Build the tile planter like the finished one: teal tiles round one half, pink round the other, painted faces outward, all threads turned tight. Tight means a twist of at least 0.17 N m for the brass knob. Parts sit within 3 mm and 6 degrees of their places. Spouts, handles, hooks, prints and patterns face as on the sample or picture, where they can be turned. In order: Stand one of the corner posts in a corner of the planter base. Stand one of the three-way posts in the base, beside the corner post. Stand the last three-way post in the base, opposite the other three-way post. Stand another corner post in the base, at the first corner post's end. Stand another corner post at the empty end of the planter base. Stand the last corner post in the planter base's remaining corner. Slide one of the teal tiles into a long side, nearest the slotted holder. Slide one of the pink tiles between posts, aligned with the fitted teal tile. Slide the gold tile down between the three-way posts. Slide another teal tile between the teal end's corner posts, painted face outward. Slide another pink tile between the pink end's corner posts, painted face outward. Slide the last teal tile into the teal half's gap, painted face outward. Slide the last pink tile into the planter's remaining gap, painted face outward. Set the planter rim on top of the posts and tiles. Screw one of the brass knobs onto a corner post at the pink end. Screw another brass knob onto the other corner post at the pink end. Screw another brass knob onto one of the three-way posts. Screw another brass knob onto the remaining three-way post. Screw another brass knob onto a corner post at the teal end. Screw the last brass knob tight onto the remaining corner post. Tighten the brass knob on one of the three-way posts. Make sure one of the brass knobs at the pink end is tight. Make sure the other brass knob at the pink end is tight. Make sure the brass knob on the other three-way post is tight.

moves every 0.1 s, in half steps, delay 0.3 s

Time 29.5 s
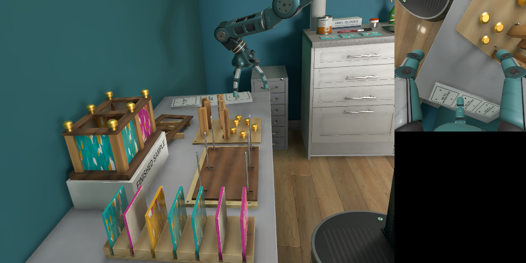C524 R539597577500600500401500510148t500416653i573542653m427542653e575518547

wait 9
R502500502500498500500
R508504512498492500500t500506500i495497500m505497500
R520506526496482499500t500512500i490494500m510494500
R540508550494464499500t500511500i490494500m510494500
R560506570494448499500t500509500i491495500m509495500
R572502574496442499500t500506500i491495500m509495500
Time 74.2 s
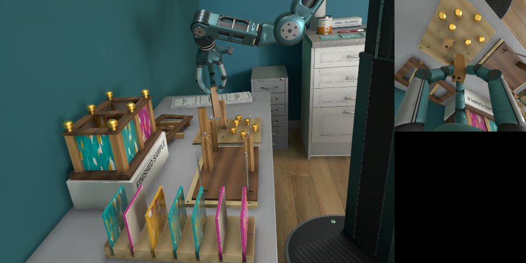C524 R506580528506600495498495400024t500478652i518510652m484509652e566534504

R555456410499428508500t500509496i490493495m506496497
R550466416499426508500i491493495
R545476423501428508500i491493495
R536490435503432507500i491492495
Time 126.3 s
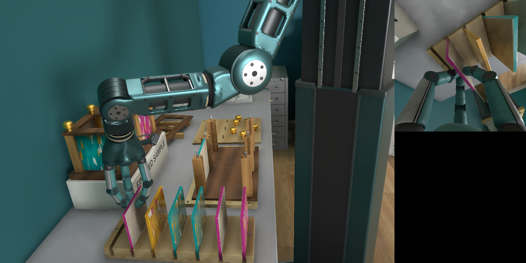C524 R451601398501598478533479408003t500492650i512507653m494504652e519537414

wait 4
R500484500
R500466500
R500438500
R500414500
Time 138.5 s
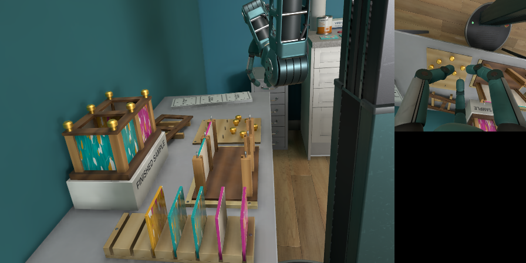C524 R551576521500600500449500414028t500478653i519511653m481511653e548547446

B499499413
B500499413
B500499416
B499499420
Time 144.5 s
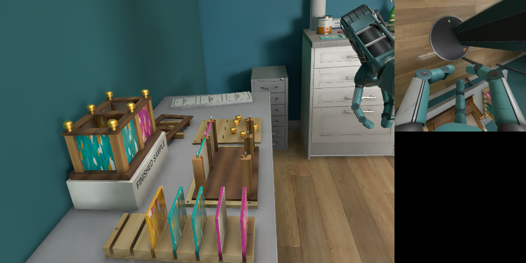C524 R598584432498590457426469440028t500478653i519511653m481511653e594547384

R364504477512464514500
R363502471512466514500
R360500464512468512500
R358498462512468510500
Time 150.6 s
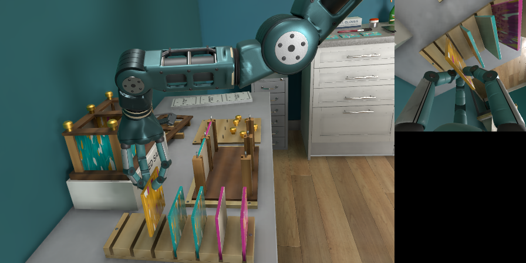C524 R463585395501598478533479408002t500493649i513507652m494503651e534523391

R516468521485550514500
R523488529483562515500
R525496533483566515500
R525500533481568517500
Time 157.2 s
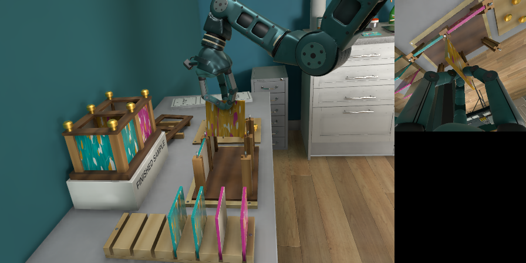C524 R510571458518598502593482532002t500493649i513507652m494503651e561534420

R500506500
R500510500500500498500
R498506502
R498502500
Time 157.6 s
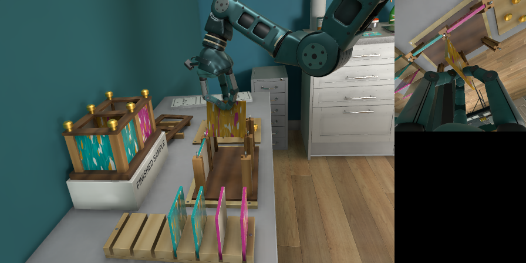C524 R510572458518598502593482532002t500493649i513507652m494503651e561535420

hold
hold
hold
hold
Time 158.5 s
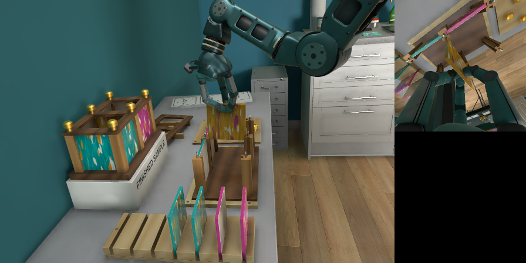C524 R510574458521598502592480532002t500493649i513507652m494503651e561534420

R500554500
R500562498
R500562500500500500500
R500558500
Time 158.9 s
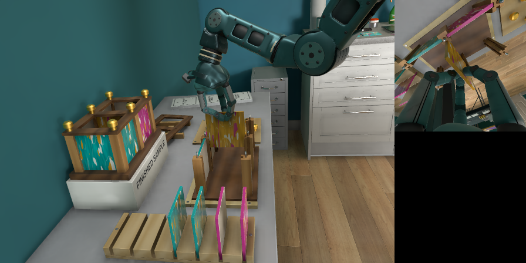C524 R509581459523597501592478532002t500493649i513507652m494503651e560534420

R500548500
R500536498
R500522500t500514491i474485481m523487481
R500512500t500508495i480489487m516491488
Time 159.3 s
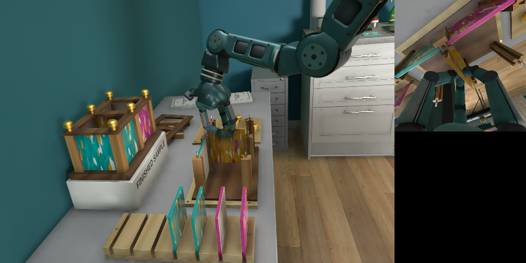C524 R509594459523597501592478532002t500493649i513507652m494503651e561534419

R500506500t500496500i494496496m500500497
Rt500488503i504502500m489506501
R500502498t500487503i505503500m488507501
Rt500487503i505503500m487507502
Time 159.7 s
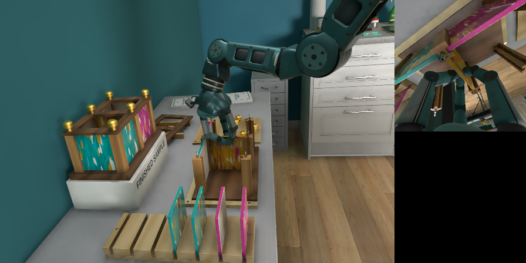C524 R509598459523597501592478532003t500493650i513507652m494503651e561535419

Rt500496501m494504501
R502498500i501501500m499501500
R502486500
R500472498t500501500
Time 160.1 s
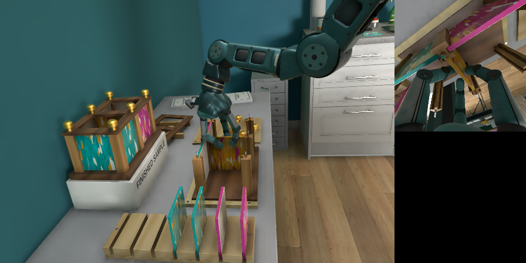C524 R509599458523597502592478532025t500478653i517510652m482510652e561535419

R494450487500496502500
R487438469497490504500t500498500i501501501m499501501
R477448437495484505500t500498500
R470468409495478505500
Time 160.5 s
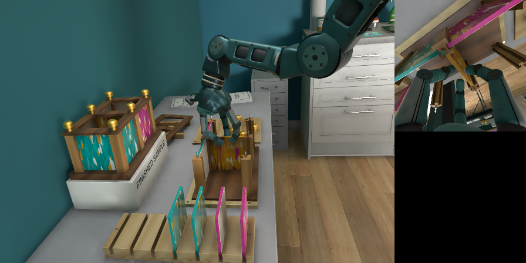C524 R509595458523597502592478532025t500479653i518510652m482511652e561535419

R466484394495476507500
R463490392495476507500
R463498392495478507500
R462500394495478507500
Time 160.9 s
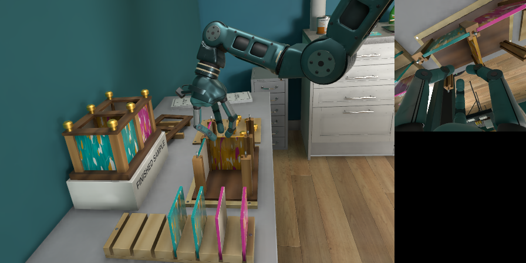C524 R504585444518598502588483545028t500478653i519511653m481511653e561537414

R466504394495478507500
R464504394495478507500
R465510392495478507500
R466514394494478509500
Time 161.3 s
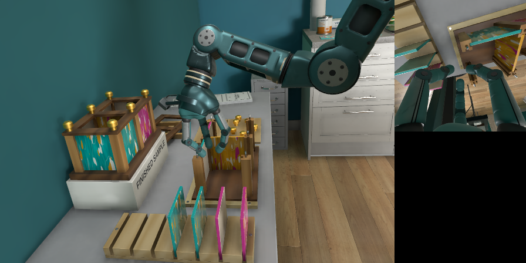C524 R496585421513599501580489559028t500477653i519511653m481511653e561539405

R472522406496480509500
R477528423497482508500
R486530455497488506500
R493524482
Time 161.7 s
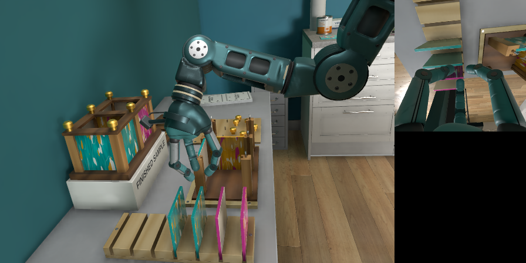C524 R489587399508600500570495571028t500477653i519511653m481511653e560540398

R500514498
hold
R500500502500500500500
hold
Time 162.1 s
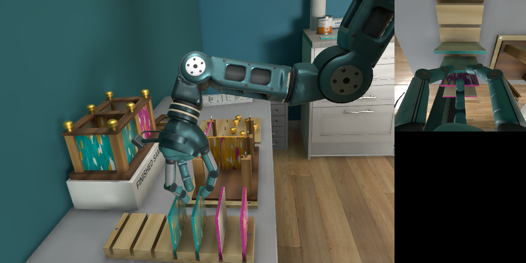C524 R486593391505600499565498576028t500477653i519511653m481511653e560540395

hold
hold
R502506500
R502514498t500503500i497498500m503498500
R502526498t500506500i495497500m505497500
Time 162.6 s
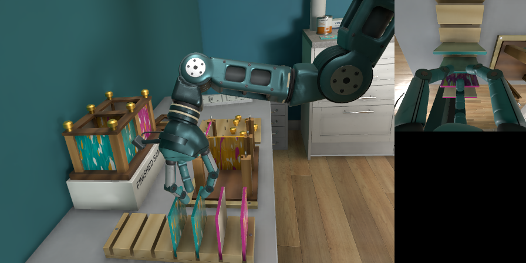C524 R486593391505600499565498576028t500477653i519511653m481511653e560540395

R500532498i495497500m505497500
R500528500t500506500i495497500m505497500
R500520500t500505500i495497500m505497500
Rt500505500i494497500m506497500
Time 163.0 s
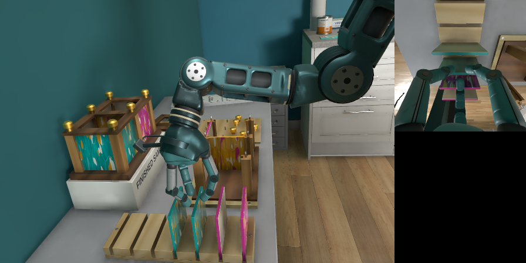C524 R486596391505600499565498576023t500480653i517510653m483510653e560540395

Rt500506499i494497499m502499499
R500500500t500506500i499499499
Rt500506500
hold
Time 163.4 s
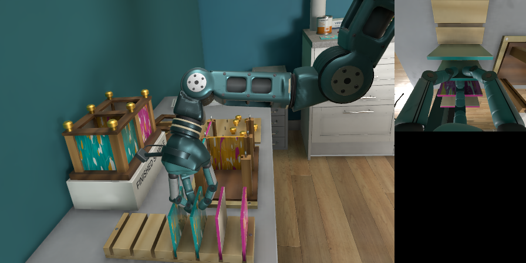C524 R486600391505600499565498576011t500487653i512507653m487507654e560540395

Rt500507495i488493494m513492493
R500498500t500514490i479488487m523487486
R500486500t500520486i474485481m530483479
R500468500m528484479
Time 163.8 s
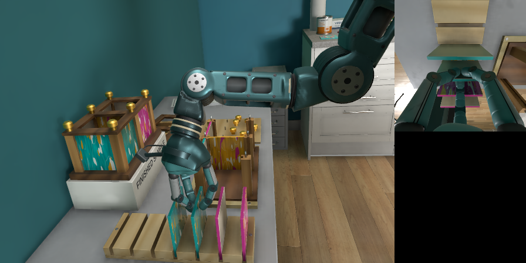C524 R486600391505600499565498576008t500491654i510506653m486508654e560540395

R500438500
R500414500
R498398500m528484480
R500398500502498500500
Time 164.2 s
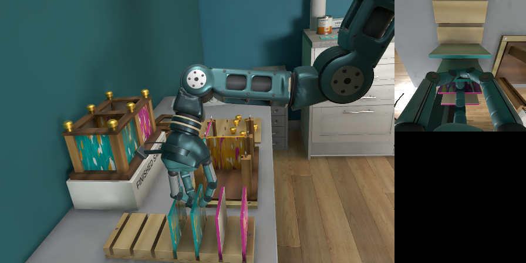C524 R486597391505600499565498576002t500493651i506503651m488507653e560540395

R504416503507486505500
R505440505512472510500
R508470510520456516500
R510490514527444521500
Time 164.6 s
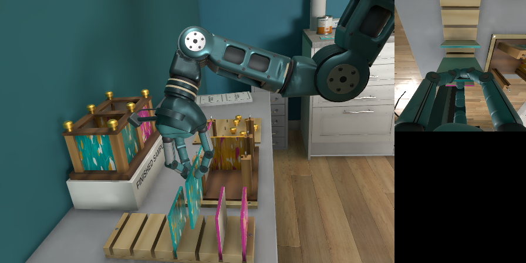C524 R486578391504600500565498576002t500493651i506503651m488507653e558539395

R513502517531438522500
R513504517531438522500
R513506519529438519500
R513508521531436518500
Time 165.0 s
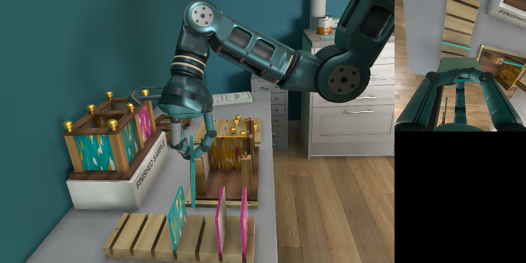C524 R487570393491599512541492591002t500493651i506503651m488507653e559540394

R512508523531436518500
R512506523531438518500
R514506523531438518500
R512506523532436516500
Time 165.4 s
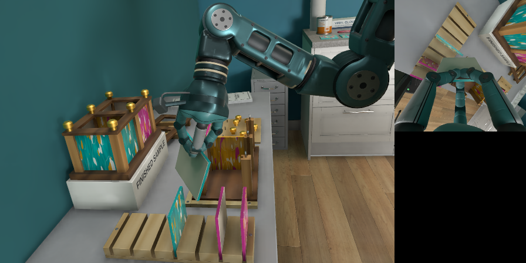C524 R489571397468592524500475597002t500493651i506503651m488507653e567542393

R512506523534436514500
R510506524534438514500
R512504525536438513500
R510502524537438509500
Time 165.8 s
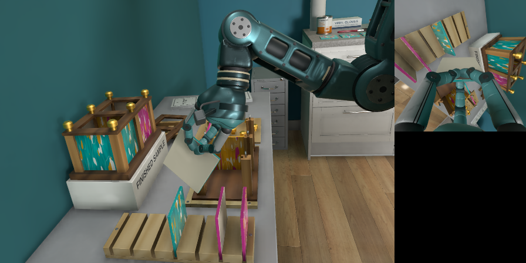C524 R491573402446581524464452580002t500493651i506503651m488507653e576545393

R510500522538436505500
R510500524536436502500
R510496524536436501500
R508494522535442498500
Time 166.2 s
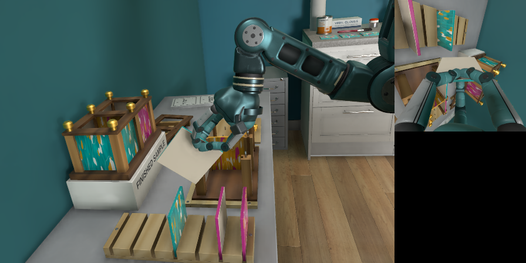C524 R493573407430570515441432544002t500493651i506503651m488507653e582546392

R506494513523462498500
hold
R500500500
R500500500
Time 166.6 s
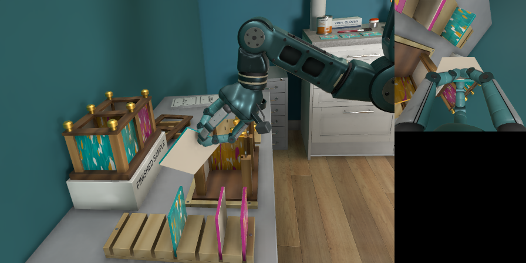C524 R495573412427568500432427497002t500493651i506503651m488507653e583546393

R502498502502496500500
R504494509514474499500
R509492518525452494500
R510490524532438492500
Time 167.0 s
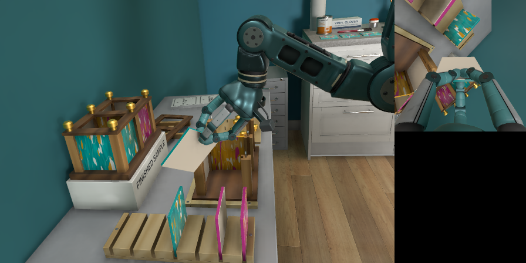C524 R495573412427568497432427489002t500493651i506503651m488507653e583546393

R509488526534436492500
R510488524534436492500
R510488522532434492500
R510486522532434492500
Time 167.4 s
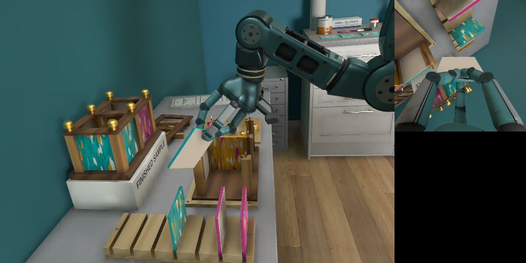C524 R497572415432572487437433460002t500493651i506503651m488507653e581546394

R510486524532436492500
R510486524532436492500
R508486522532436490500
R509486520532436490500
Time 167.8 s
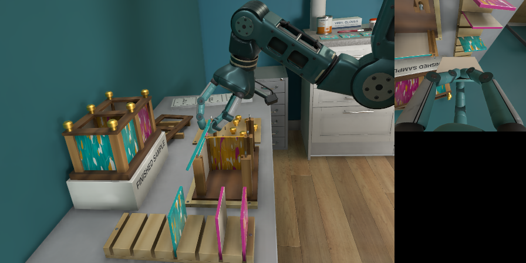C524 R499569420445580476462450422002t500493651i506503651m488507653e578545397

R509486520530434489500
R509488520530436489500
R509488520532436490500
R507490518532434490500
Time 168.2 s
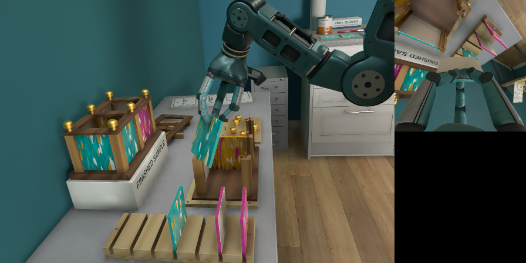C524 R501567424463589474500472404002t500493651i506503651m488507653e574544399

R507490518531436487500
R508494514531438487500
R506498511528442489500
R505504507518460493500
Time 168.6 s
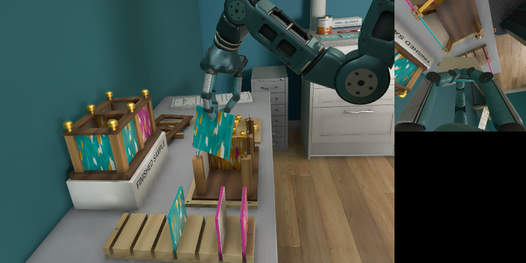C524 R503565429481597482543492410002t500493651i506503651m488507653e572543400

R501506504509480497500
R502506500
R500502500500498500500
hold
